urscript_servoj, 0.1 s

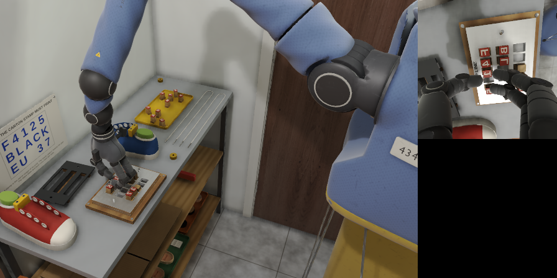R joints -8 125 -45 117 -31 11 16, 359 -767 870, -5 -1 -100, -8 100 -1, 15, tips 0 -20 159, 15 19 161, -15 16 159. Torso joints 688. Base. Camera 856 -39 1670, -64 -47 -60, -61 80 2
servoj([-0.1446, 2.1892, -0.7932, 2.0485, -0.5433, 0.1989, 0.2763])
rq_move(230)
set_thumb([0.000, -0.020, 0.159])
set_index([0.015, 0.019, 0.161])
set_middle([-0.015, 0.016, 0.159])
set_torso([0.688])
set_base([0.000, 0.000, 0.0000])

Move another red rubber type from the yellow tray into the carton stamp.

servoj([-0.1300, 2.2082, -0.8019, 2.0556, -0.5433, 0.2141, 0.2676])
rq_move(228)
set_middle([-0.015, 0.019, 0.160])
set_base([0.000, 0.000, -0.0002])
